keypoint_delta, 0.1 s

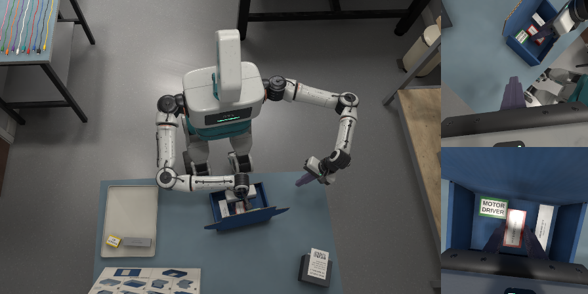R 128 1617 373, 4 98 -17, -98 0 -22, 46. L 381 1483 451, -41 91 -10, -82 -33 47, 0. Base. Camera 1654, 2 92 39, 100 -2 0

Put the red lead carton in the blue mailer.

R500516500510500502490500498 B500500500
